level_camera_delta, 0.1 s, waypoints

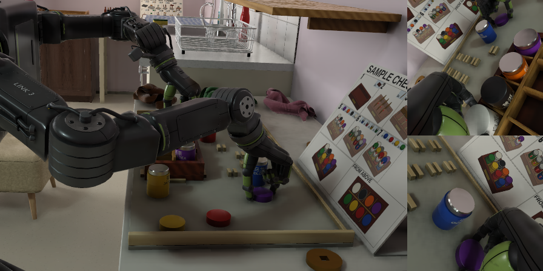R 146 405 855, 0 100 -1, 85 0 52, 27, tips 15 18 124, 15 75 126, 6 44 74, -10 41 65, -21 39 59. L -36 342 1107, -1 100 0, -92 -1 40, 26, tips 14 -18 124, 14 -72 125, 7 -45 63, -10 -43 56, -22 -42 51. Base. Camera 1208, 2 32 95, 100 -6 0

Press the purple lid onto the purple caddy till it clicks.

R499485501500500500484t500512498i501488497m500500496r500500496l501500498 L499503500500499500486t500499500i501501500m500500500r501500500l500500500 B500500500
